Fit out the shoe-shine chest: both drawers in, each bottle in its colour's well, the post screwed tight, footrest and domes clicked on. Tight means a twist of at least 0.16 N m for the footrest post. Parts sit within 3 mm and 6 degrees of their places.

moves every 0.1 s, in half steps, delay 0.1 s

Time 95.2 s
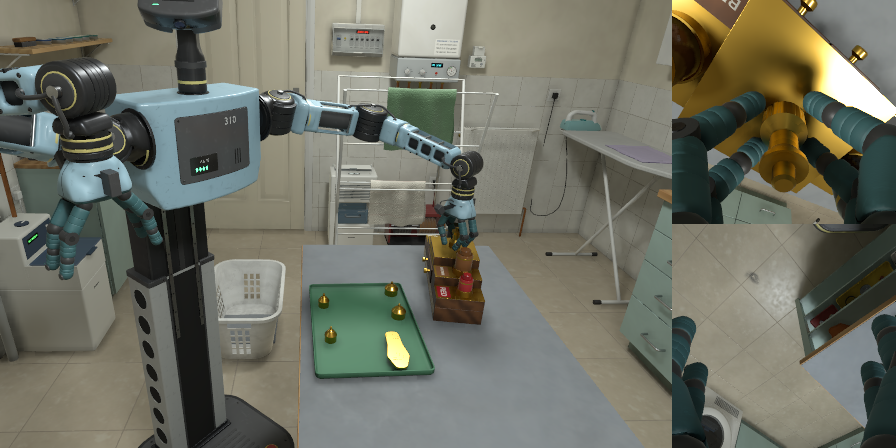C524 R421580399500600500561500579111t519434631i519566631m481566631r481434631e348537418 L587644544500600500441500581024t519520631i519480631m481480631r481520631e525572586

hold
hold
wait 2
L498498501500502500500t500494500i500505500m500505500r500495500
L498498501500506500500
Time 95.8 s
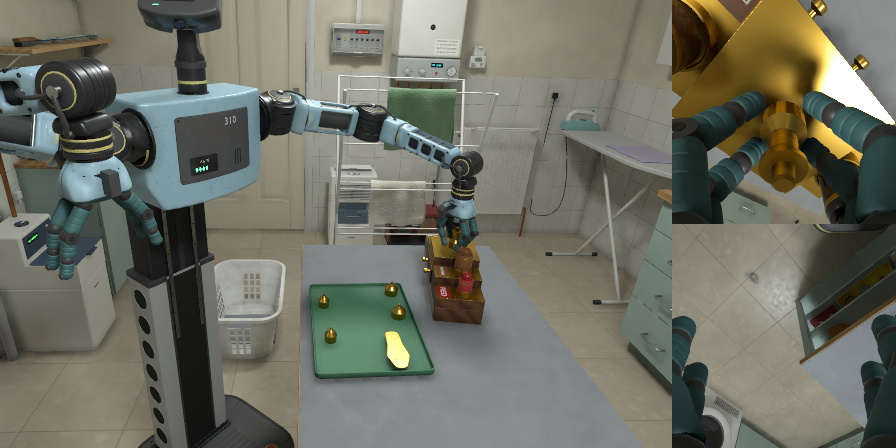C524 R421580399500600500561500579111t519434631i519566631m481566631r481434631e348537418 L587644544500600500437500578023t519520631i519480631m481480631r481519631e525572586

L498498501500512500500t500494500m500505500r500495500
L498500501500522500500t500494500i500505500m500505500r500495500
L498500501500544500500t500494500m500506500r500495500
L498500501500568500500t500494499i500505500m500501499r500499500e501492497
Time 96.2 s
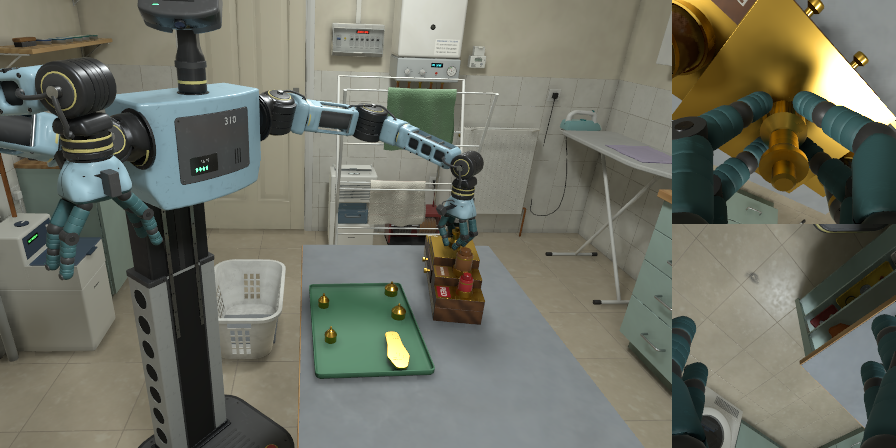C524 R421580399500600500561500579111t519434631i519566631m481566631r481434631e348537418 L587644544500600500444500583010t519512632i519486631m481486632r481514631e525572586

L498500501500598500500t500493499i500499500m500500499r500501499
L498498501500622500500t500497498i500503498m500506498r500495498
L498498501500638500500t499495497i500509496m500511496r500489496
L499498498500646500500t499493496i500514494m500515494r500485494
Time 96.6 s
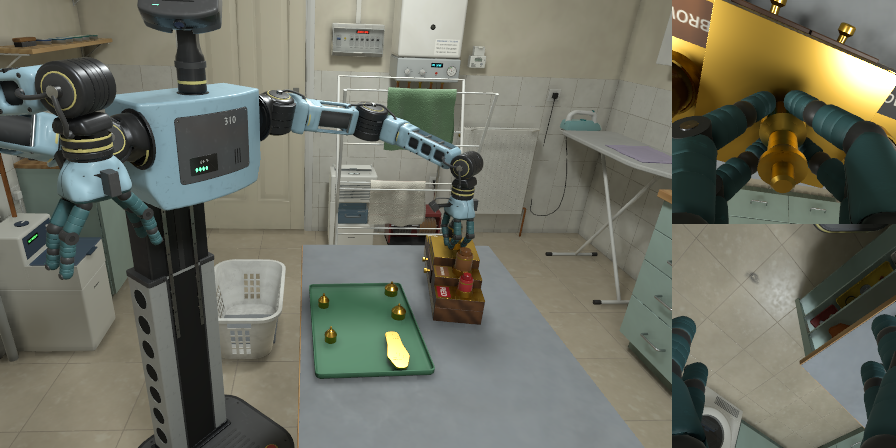C524 R421580399500600500561500579111t519434631i519566631m481566631r481434631e348537418 L587644544500600500484500599005t519508631i519487631m481487631r481514631e525571585

L497498499500650500500i500512495r500487495
L497498499500650500500r500487495
L498498501500650500500
L498498501500650500500
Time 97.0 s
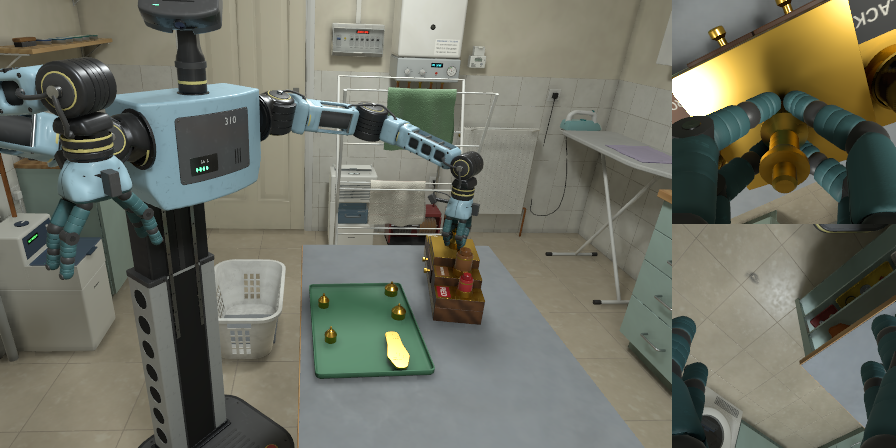C524 R421580400500600500561500579111t519434631i519566631m481566631r481434631e348537418 L587644544500600500567500574001t520507630i519490630m481489630r481512631e525571585

L497498499500652500500
L497498499500652500500
L497498499500652500500
L497498499500650500500
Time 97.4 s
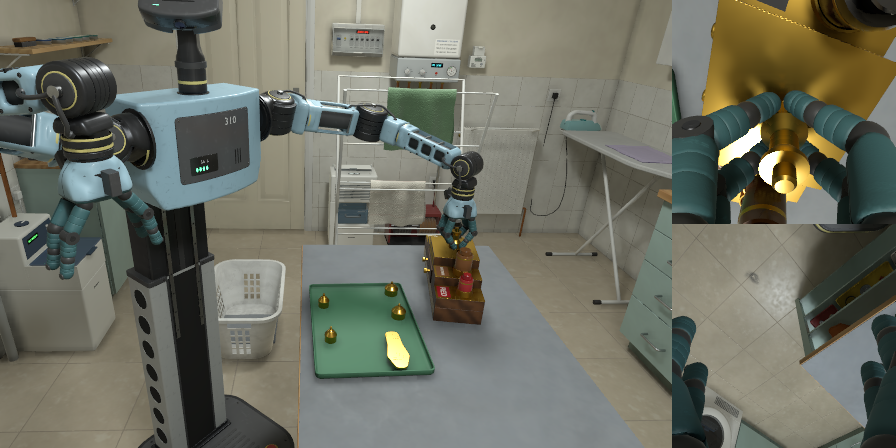C524 R421580400500600500561500579111t519434631i519566631m481566631r481434631e348537418 L587644544500600500600500501001t520507630i519490630m481489630r481512631e525572585

L497498499500650500500
L497498499500650500500e499496498
L497498499499652498500
L496498500499652498500
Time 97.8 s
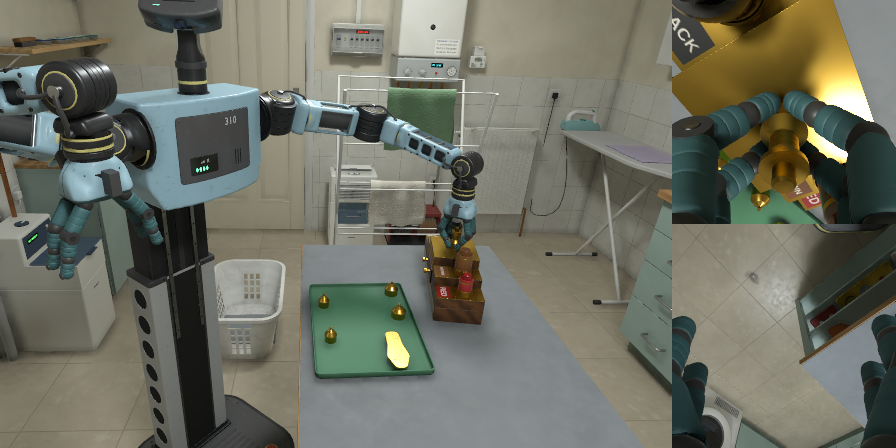C524 R421580400500600500561500579111t519434631i519566631m481566631r481434631e348537418 L587644544500600500569500428001t520507630i519490630m481489630r481511631e525572585

L496498500500652500500
L496498500500650500500
L496498500500650500500
L496498500500650500500
